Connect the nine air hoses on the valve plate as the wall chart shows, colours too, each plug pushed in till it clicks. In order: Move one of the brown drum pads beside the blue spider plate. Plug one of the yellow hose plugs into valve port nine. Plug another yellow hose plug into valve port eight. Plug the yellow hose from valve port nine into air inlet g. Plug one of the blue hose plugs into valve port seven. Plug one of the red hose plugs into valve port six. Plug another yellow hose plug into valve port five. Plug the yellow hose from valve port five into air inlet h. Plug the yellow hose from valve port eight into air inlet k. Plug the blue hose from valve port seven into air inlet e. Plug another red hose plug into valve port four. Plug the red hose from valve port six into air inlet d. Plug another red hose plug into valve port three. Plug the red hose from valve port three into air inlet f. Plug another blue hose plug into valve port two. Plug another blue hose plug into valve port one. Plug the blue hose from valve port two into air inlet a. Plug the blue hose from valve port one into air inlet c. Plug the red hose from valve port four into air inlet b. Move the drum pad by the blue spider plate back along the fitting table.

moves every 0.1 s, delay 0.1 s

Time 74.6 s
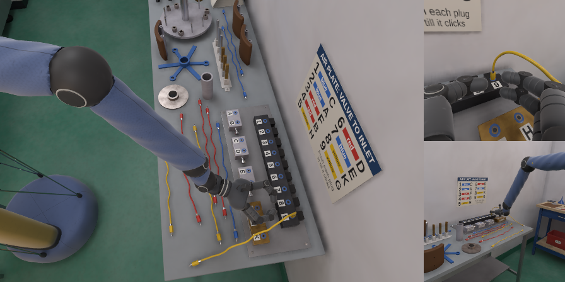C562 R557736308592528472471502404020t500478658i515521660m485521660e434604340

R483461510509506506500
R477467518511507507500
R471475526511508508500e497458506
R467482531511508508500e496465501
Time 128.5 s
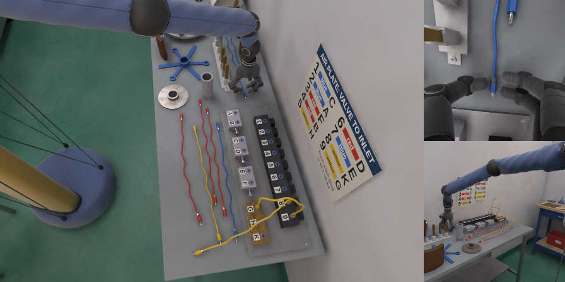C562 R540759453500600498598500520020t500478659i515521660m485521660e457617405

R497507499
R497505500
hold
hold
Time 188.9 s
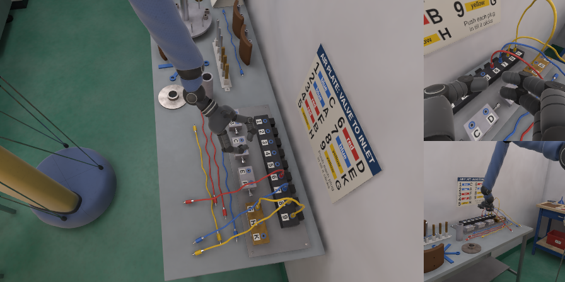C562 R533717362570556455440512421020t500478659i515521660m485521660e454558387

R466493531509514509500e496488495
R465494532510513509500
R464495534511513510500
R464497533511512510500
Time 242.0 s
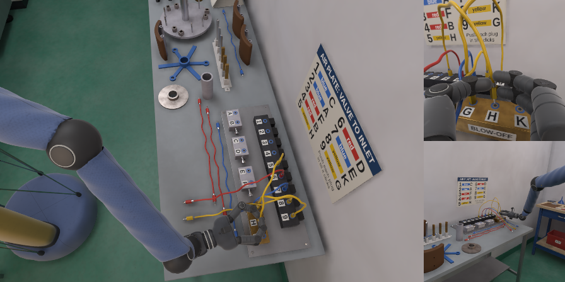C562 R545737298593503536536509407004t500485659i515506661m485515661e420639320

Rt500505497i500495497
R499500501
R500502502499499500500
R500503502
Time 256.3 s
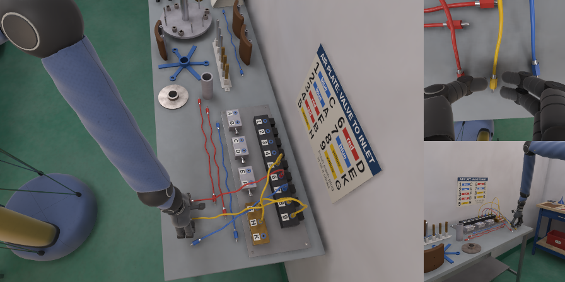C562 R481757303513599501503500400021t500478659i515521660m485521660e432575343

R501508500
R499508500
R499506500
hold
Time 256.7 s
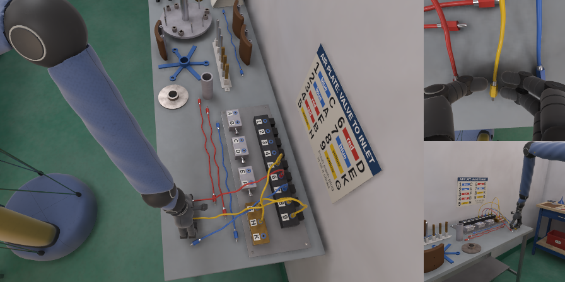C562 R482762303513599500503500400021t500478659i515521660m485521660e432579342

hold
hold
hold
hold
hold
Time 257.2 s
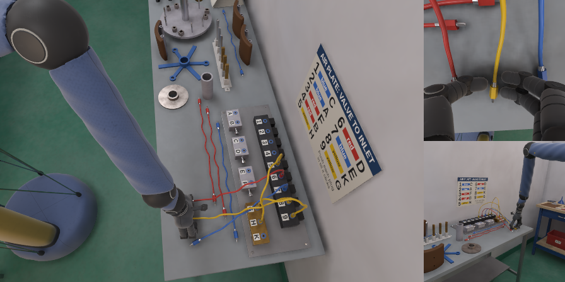C562 R482762303513599500504500400021t500478659i515521660m485521660e432579342

R499498500
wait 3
R500497500t500505500i500495500m500495500
hold
Rm500495500
Rt500504500i500495500m500495500
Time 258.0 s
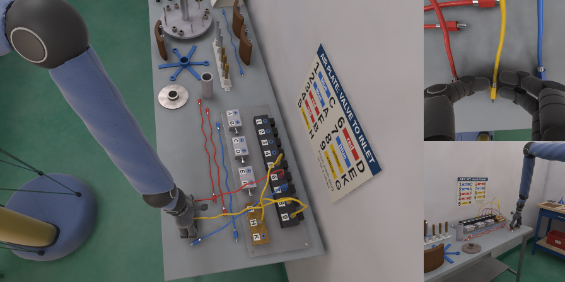C562 R482762303513599500504500400013t500482659i515517660m485517660e432579342

Ri500495500m500495500
Rt500503500m500495500
Rt500498499i500495500m500500499
Rt500498499i500495500m500501499
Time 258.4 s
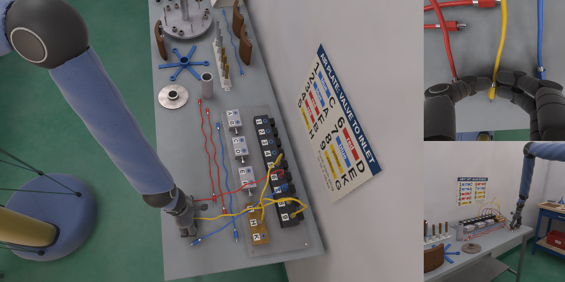C562 R482762303513599500504500400007t500484660i515512660m485514661e432579342

Ri500495500
Ri500495500
Ri500495500
Rt500501500i500500499
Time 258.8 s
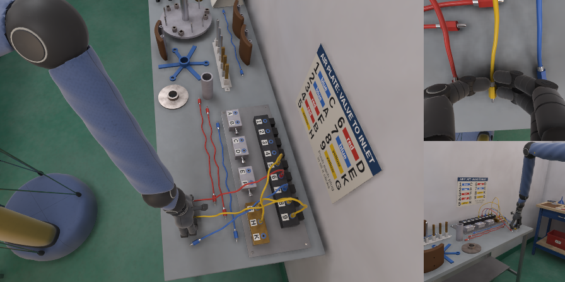C562 R482762303513599500504500400006t500482659i515507660m485515660e432579342

R499496500t500505498i500498498m500497499
R499492500
R499488500
R499485500m500497499
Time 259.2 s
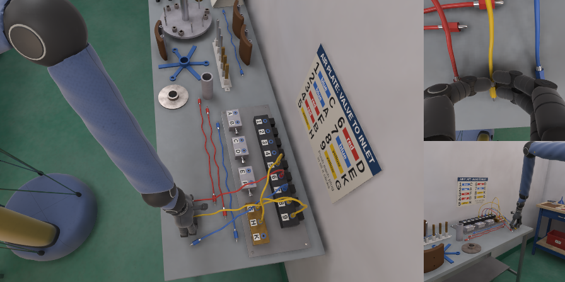C562 R482760303513599500503500400004t500484658i515506659m485514660e432578342

R499482499t500504499
R499481499i500497499m500496499
R500487500t500505498
Rt500505497i500495498m500495498
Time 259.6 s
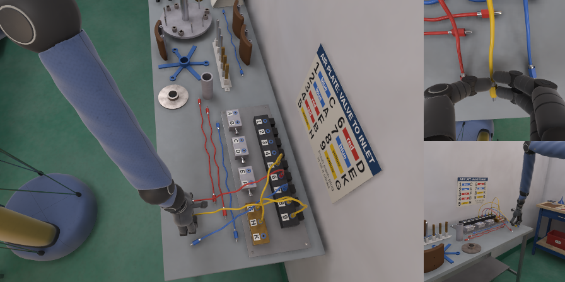C562 R483753303514599500504500400003t500484659i515506660m485513660e431572344

R498499499t500506497
Rt500507496i500495497m500494497
Ri500495497
R499498500t500508496i500494497m500493497
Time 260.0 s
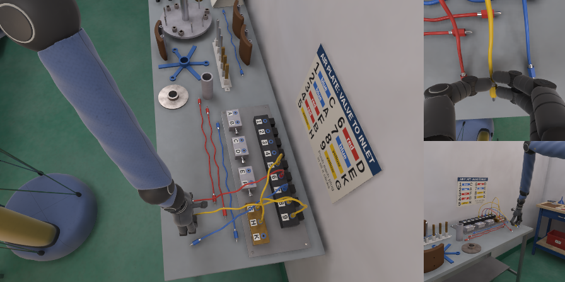C562 R482753303513599500504500400002t500485659i515505660m485513660e431571344

R499490500499501498500
R499476500498503494500t500509495m500492496
R500463499497504491500t500509495i500493496m500492496e495472504
R500458498496504489500t500510495m500491496
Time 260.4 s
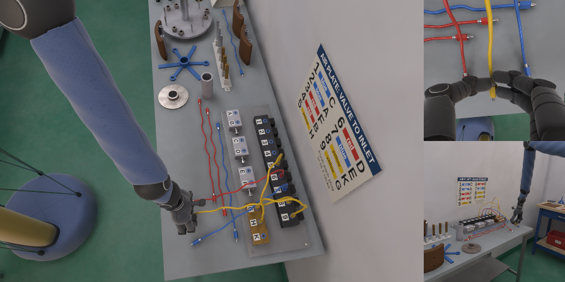C562 R483744302521598497500497400001t500485659i515505660m485513660e430562346

R503460498496504486500
R505466495495504484500t500510494i500493496
R508474493494504484500i500492496
R511480492494503483500
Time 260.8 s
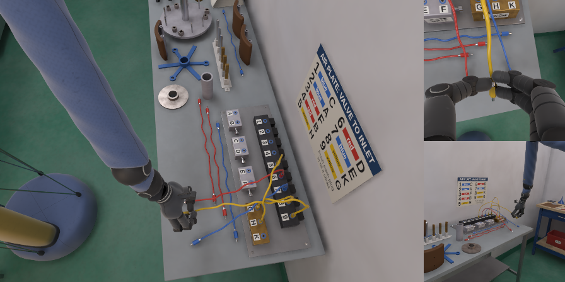C562 R485730301539591489493491401001t500485659i515505660m485513660e427551349

R513485491494503483500
R513488490493502483500
R514491489493501482500
R515493488494499482500
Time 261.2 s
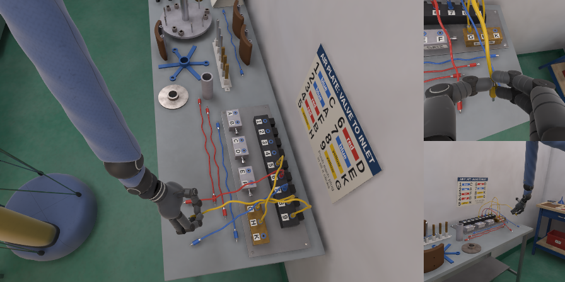C562 R493723296563575478486484402001t500485659i515504660m485513660e427551350

R517495486495498482500
R519496484495496482500
R520498484497494482500
R522499483499492483500
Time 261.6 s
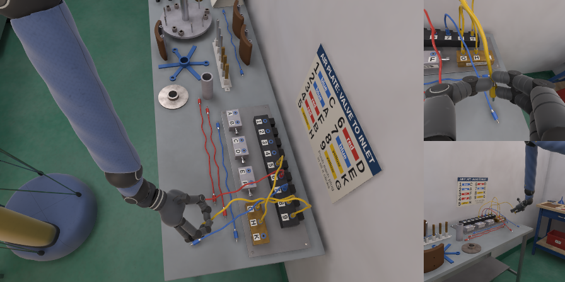C562 R502721289581555478487481403001t500485659i515504660m485513660e430563347

R522501482500489484500
R522502481502487485500
R521504482505487487500
R522505483506486488500
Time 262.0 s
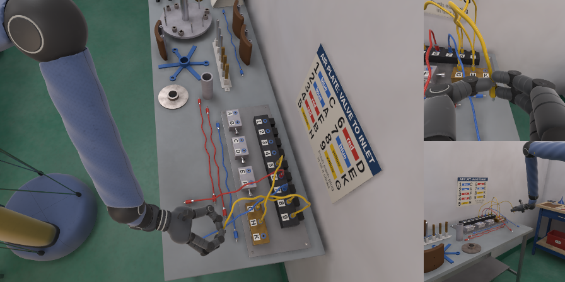C562 R511722283592539492498484401001t500485659i515504660m485513660e432578343

R522507486508485489500
R522509488509485490500
R523513493510485491500
R524518499510486492500
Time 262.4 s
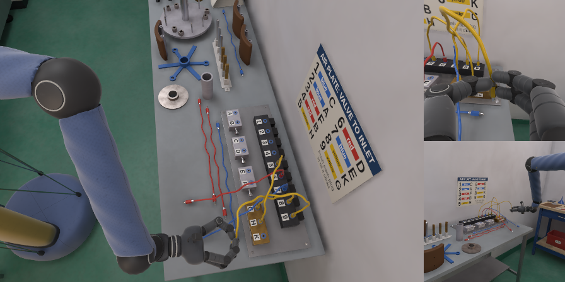C562 R524726278596523517519497402001t500485659i515504660m485513660e429610327

R525522504510488493500
R527523510509490494500
R528520513507492496500
R527514514504495497500
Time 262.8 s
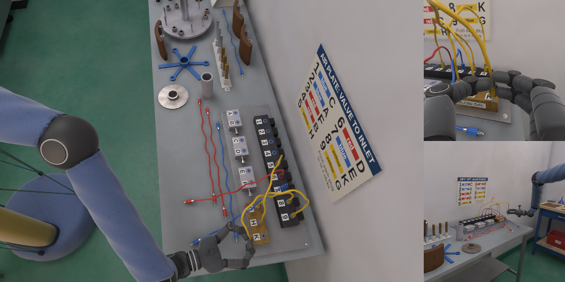C562 R535735280594513533532506406001t500485659i515504660m485513660e422630317

R524508513
R522504512500500500500
R517501510
R507501505
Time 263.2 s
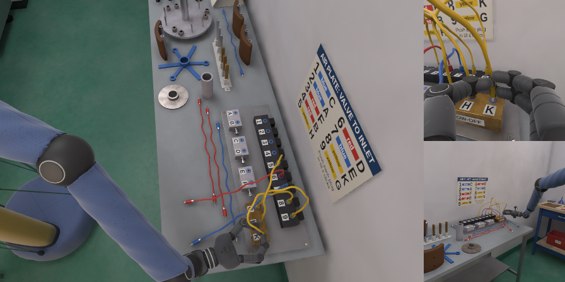C562 R546738284593509537536508407001t500485659i515504660m485513660e417641311

hold
hold
hold
R498498502
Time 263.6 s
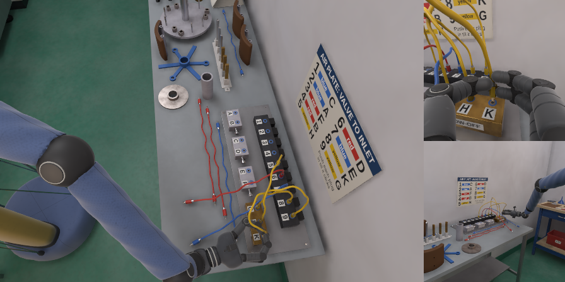C562 R547739285593510536535508407001t500485659i515504660m485513660e416642311

hold
R498500503499500500500
R498502503498500500500
R499502503
R500501503
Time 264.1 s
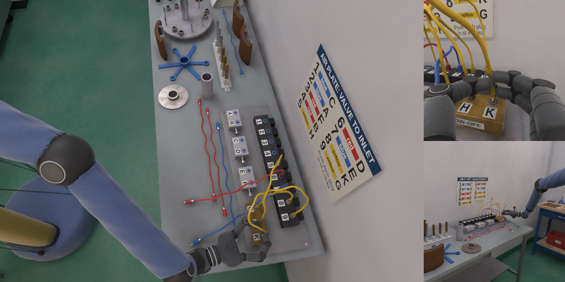C562 R547740285593511536535507407001t500485659i515504660m485513660e416642311

R499500503
R499499502
R499499502
R499500502
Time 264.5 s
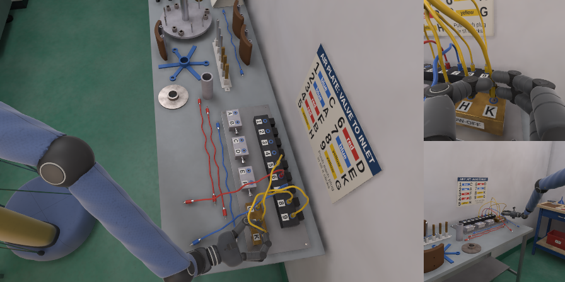C562 R548741285593511536535507407001t500485659i515504660m485513660e416643311

R499500502
R498500502
R498501501
R498501501
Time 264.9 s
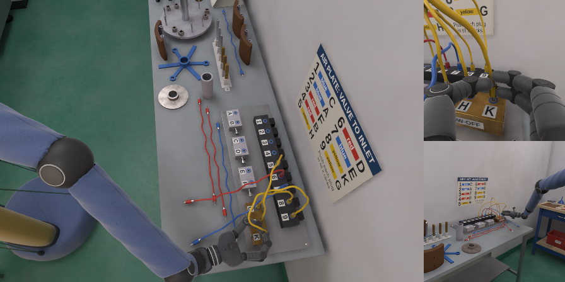C562 R548742286593511536535507407001t500485659i515504660m485513660e415644311

hold
hold
R498502501t500512493i500491495m500489495
R497504501499499501500t500518488i500486491m500485492
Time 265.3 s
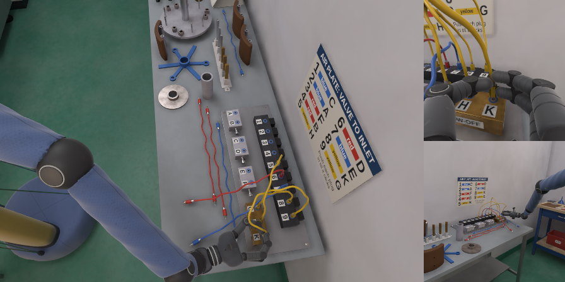C562 R548742286593510536535507407001t500485659i515504660m485513660e415645310

R497506501t500519487i500485490m500484491
R497507500499500502500t500519487m500483490
R496508500498501502500m500483491
R495510500498500502500
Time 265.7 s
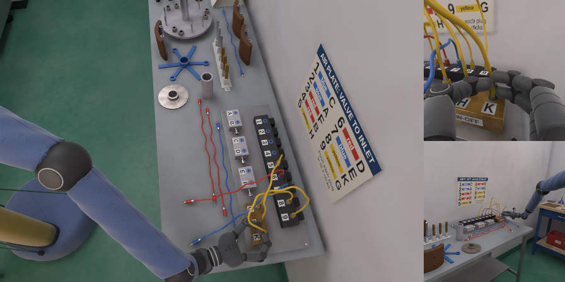C562 R548744285592512537536506407000t500486659i515504660m485512660e414646310

R495510499499500502500
Ri500485490
hold
hold
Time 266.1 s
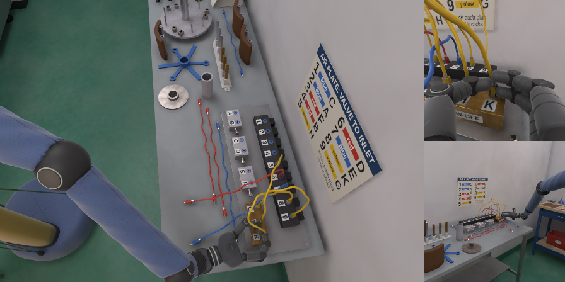C562 R548745285592514536536505407000t500486660i515504660m485513661e414647310

R497501501501500499500
R498498502502500497500
R498497502502500498500
hold
R498498502t500513491i500493494m500489493
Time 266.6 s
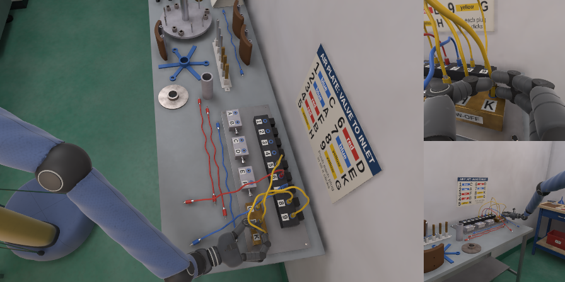C562 R548745285592511536536506407000t500486660i515503660m485513661e413648309

R498500502t500501497i500506498m500499497
Rt500493500i500516500m500507499
Rt500491501i500517501m500508500
Rt500491501i500514501m500508501
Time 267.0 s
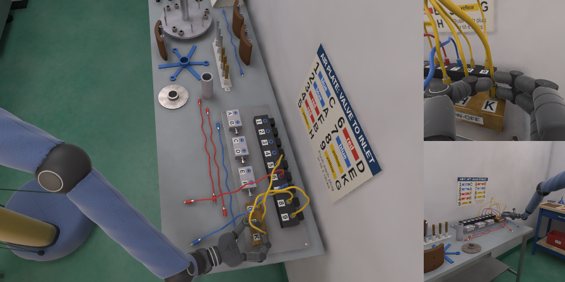C562 R548745286592511537536506407005t500484658i515510659m485514659e413648309

R497498501t500496499i500505500m500504500
R492497499t500500499
R486497496i500499500
R478495494499500502500
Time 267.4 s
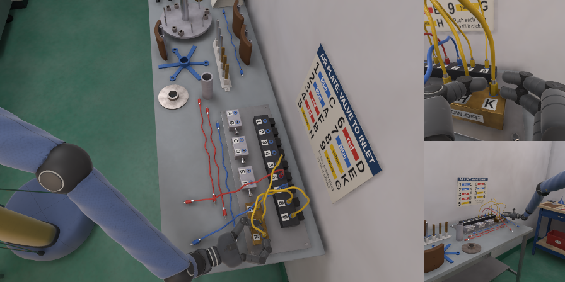C562 R547745285593511536536507407022t500477658i515522660m485521660e413648309

R472492491498500506500
R468485489496499510500m500499500
R467482488495499512500
R479486493496499508500
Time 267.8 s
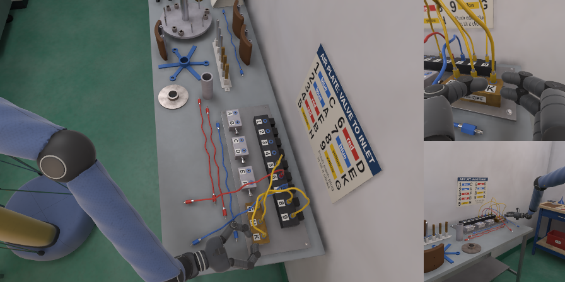C562 R535743281591520535535506406021t500478659i515521660m485521660e419636313

R492494499
R498499500500499501500
hold
hold
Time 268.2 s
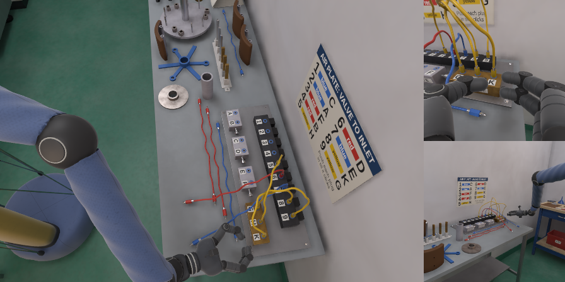C562 R530740279590528535534506406020t500478659i515521660m485520660e422629316

R498498502
hold
hold
R498498503
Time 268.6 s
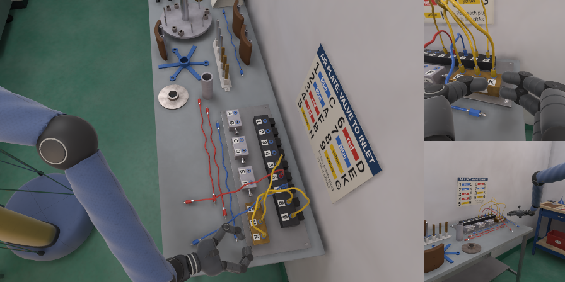C562 R530740279589528535535506406020t500478659i515521660m485520660e422629316

R498498503
hold
hold
R487488497495501507500
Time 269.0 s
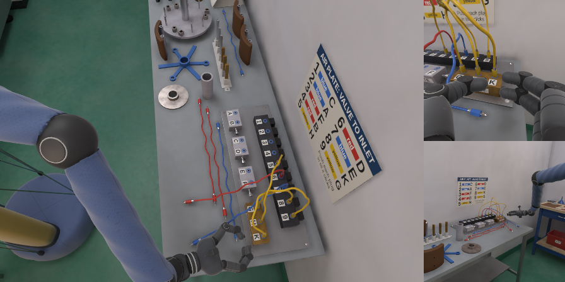C562 R530740279589528535535506406020t500478659i515521660m485520660e423629316

R475480494490502514500
R469478496489501518500
R466485498489499520500
R467490499489498520500
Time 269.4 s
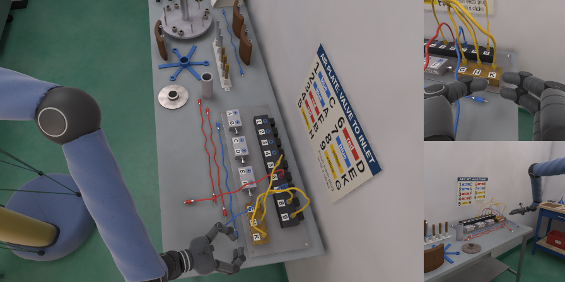C562 R521735277584546529532502405020t500478659i515521660m485520660e428612325

R467494500490497520500
R466497501491496521500
R464498502491496521500
R461499502491495521500
